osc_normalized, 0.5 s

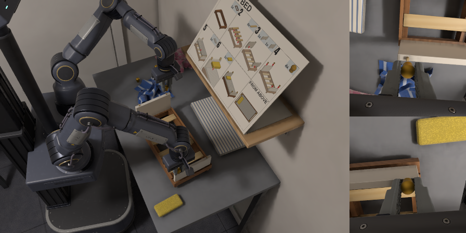R 457 -306 887, 0 0 -100, -95 -31 0, 19. L 477 53 962, 0 0 -100, -95 -31 0, 19. Base. Camera 320 -866 2019, 12 58 -81, 98 -20 1

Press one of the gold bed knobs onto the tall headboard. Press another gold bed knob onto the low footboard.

[0.001, -0.001, -0.044, 0.000, 0.000, 0.000, 1.00, -0.001, 0.002, 0.000, 0.000, 0.000, 0.000, 0.99, 0.000, 0.000, 0.000]
